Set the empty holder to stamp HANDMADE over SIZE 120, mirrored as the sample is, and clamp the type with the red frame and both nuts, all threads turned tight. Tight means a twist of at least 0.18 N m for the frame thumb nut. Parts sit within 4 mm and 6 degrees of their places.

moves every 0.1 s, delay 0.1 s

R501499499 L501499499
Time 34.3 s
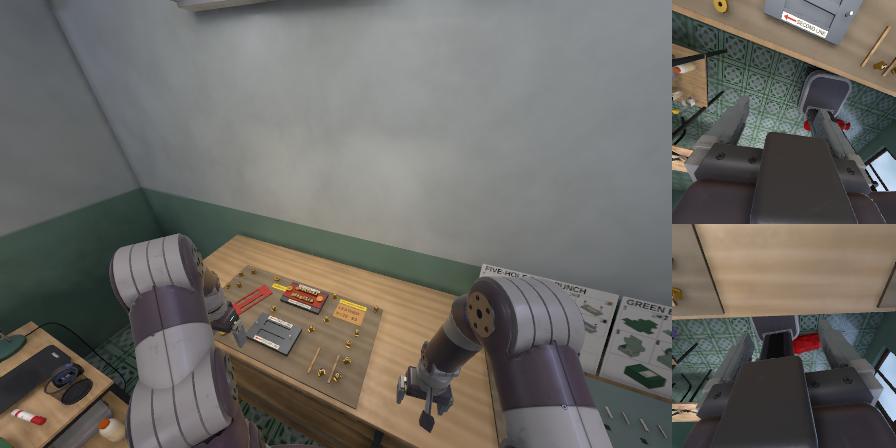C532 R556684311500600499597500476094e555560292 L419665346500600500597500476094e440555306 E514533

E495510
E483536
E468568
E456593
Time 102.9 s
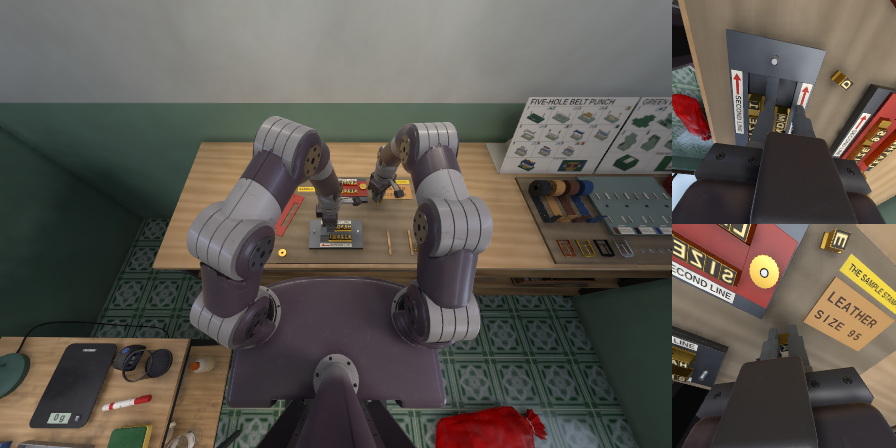C562 R541686377500600500577500564015e544576331 L496684346500600500501500600029e480566317 E500562

R473487483500487500500 L463496509500510500500
R458494474499480500500 L451498513500514500500
R447497466499474500500 L443498514500516500500
R440499462500470500500 L440497515500517501500
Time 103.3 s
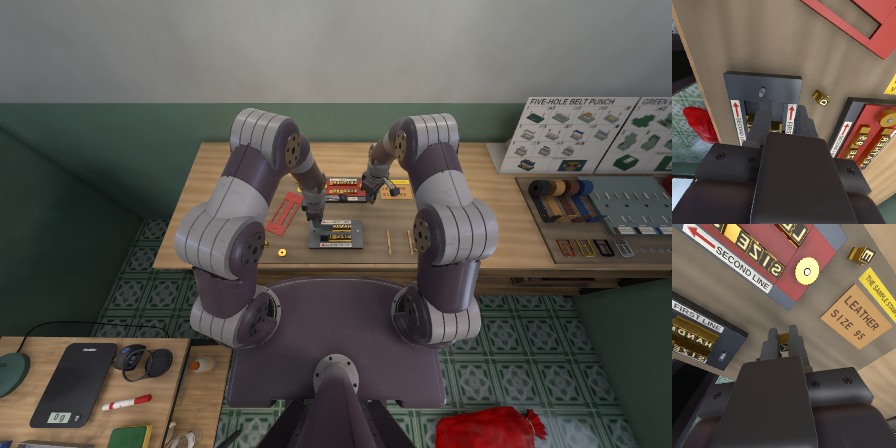C562 R531680371500600500564499577015e537570326 L482682350501600500514500599035e471563320 E500562

R439499460500469501500 L440497515500517501500
R441499461499471501500 L442498514501516501500
R445500464499473501500 L447499513501515501500
R454500470499477500500 L457499511500513501500
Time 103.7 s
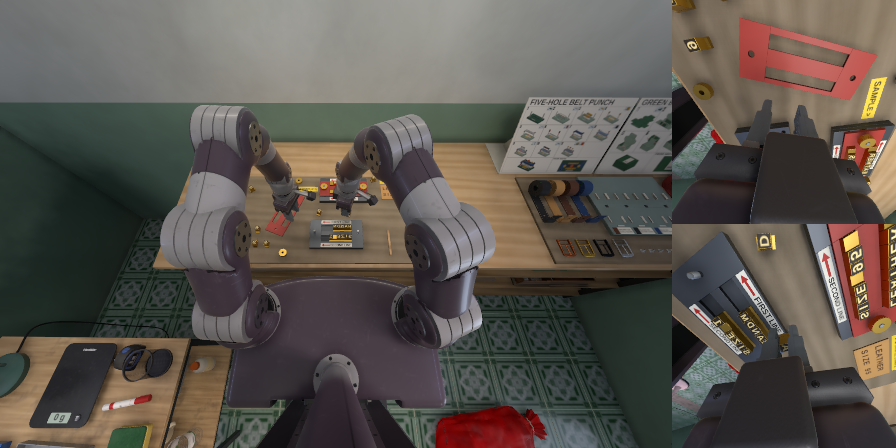C562 R504680353501600501521499598015e520566316 L455681358501600500540500592035e452564324 E500562

R469500479499484501500 L471498508500509501500
R483501488499491501500 L484499504
R494502495500496501500 L495500501501502502500
R499502499
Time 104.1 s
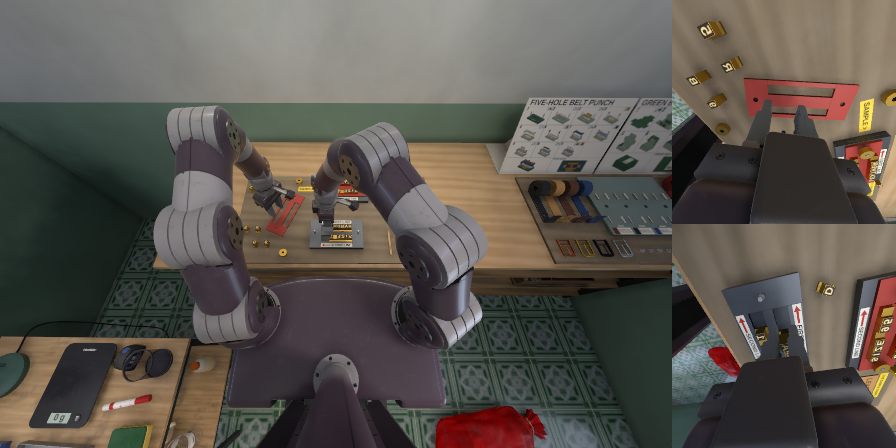C562 R493681346500600500502500600015e515566313 L444681361501600500550500587035e447565324 E500562

hold
hold
L500500499
R501499499
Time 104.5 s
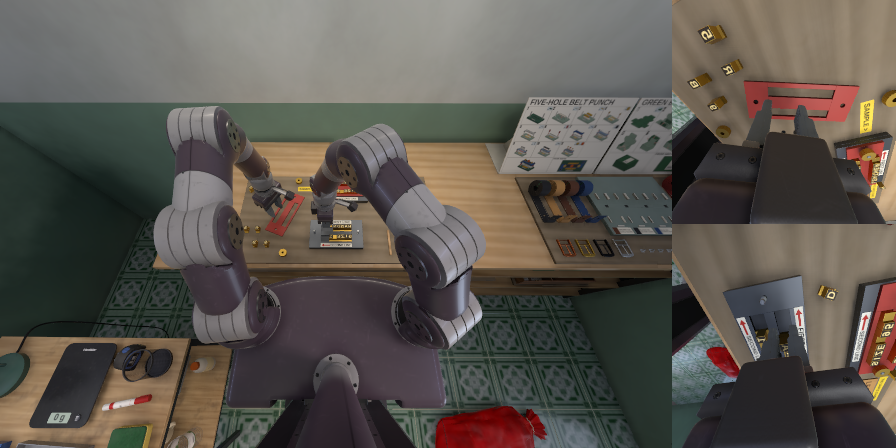C562 R492681346500600500501500600015e514566313 L444681361500600500551500586035e447565324 E500562

hold
hold
R502499499 L502498499
hold
R502499499
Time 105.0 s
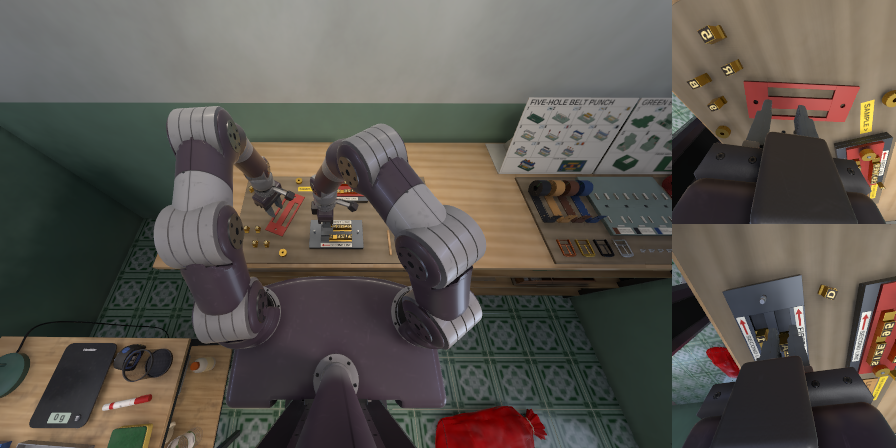C562 R492681346500600500501500600015e514566313 L444681361500600500551500586035e447565324 E500562

hold
hold
R500509498498500500500
R501517498495500500500
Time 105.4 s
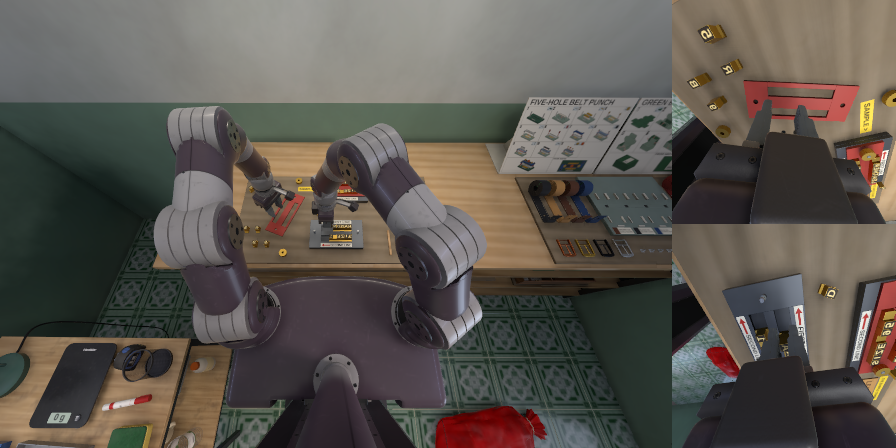C562 R492683346500600499501501600015e514567314 L444681361500600500551500586035e447565324 E500562

R502517498496500500500
R502512499498500500500
R503506500 L501499499
R503502502
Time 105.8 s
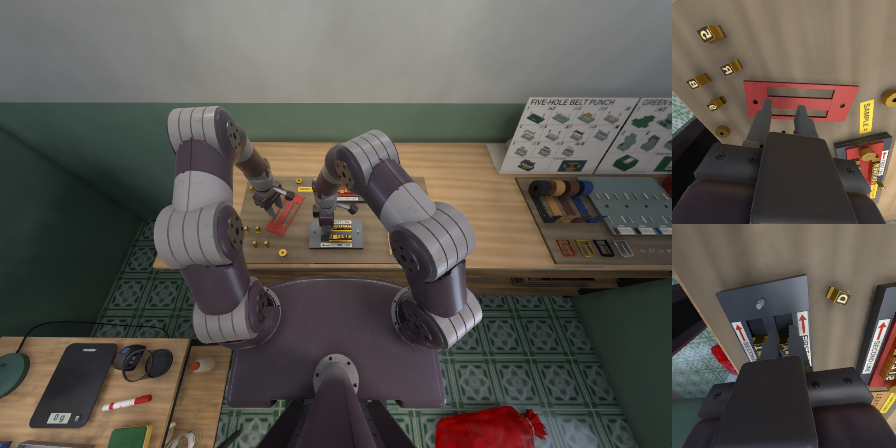C562 R493688345500600494500506600016e513572317 L444681361500600500551500586035e447565324 E500562

R502502501503500500500
R502502499504500500500
R502503498504500500500
R503503498
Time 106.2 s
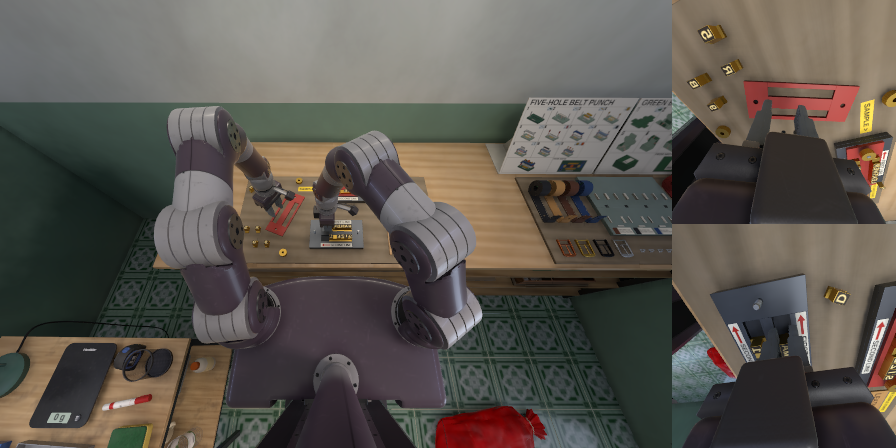C562 R493690346500600499501501600015e513572317 L444681361500600500551500586035e447565324 E500562

R503502498501500500500
hold
hold
R503500498500500500513
